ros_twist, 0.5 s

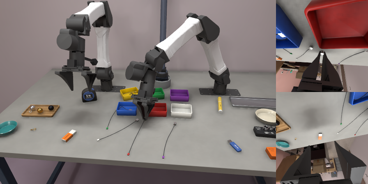R 331 -323 954, 43 -3 -90, 6 100 -1, 75. L 338 -62 827, 49 -14 -86, 31 95 2, 10. Camera 1033 8 1361, -85 -12 -51, -12 99 -3

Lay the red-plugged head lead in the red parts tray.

right_twist: {linear: {x: 0.000, y: 0.000, z: 0.001}, angular: {x: 0.00, y: 0.00, z: 0.00}}
right_gripper: {position: 0.075}
left_twist: {linear: {x: 0.089, y: -0.028, z: 0.215}, angular: {x: -0.07, y: -0.03, z: 0.00}}
left_gripper: {position: 0.000}
